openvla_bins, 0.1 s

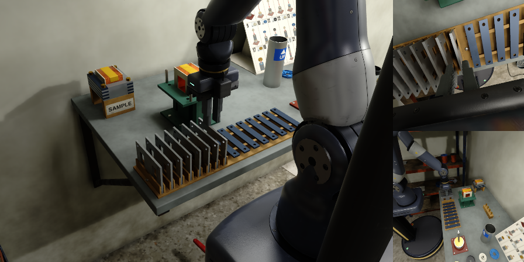R 36 -31 845, -1 82 57, 82 -32 47, 16. Base. Camera 566, 1 -82 -58

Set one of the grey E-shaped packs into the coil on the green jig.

128 133 131 128 128 128 38 128 128 128
